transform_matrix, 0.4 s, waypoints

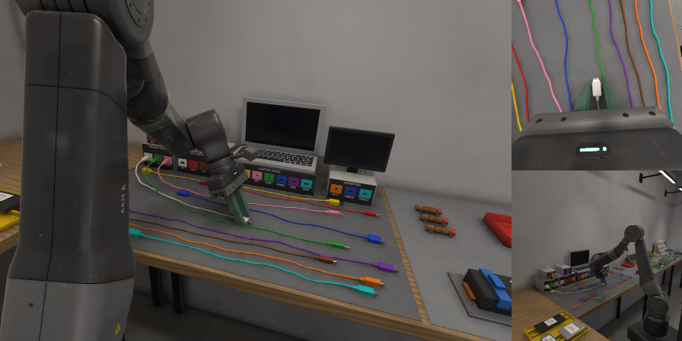R 508 85 19, 7 -42 -90, -99 -16 0, 24. Base. Camera 27 -227 392, 79 46 -40, 53 -85 6
matrix: 0.149 -0.987 0.067 0.508 -0.891 -0.163 -0.425 0.085 0.430 0.004 -0.903 0.019; gripper: 0.024
base: 0.000 0.000 0.000

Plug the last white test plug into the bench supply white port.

matrix: 0.149 -0.986 0.067 0.508 -0.891 -0.164 -0.424 0.085 0.429 0.003 -0.903 0.019; gripper: 0.000
